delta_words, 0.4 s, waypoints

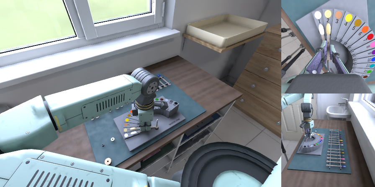R 2 497 303, 0 100 0, -9 0 100, 7. Base. Camera 546, -2 70 71, 100 3 0

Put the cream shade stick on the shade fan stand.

R right 0 open 15 B500500500
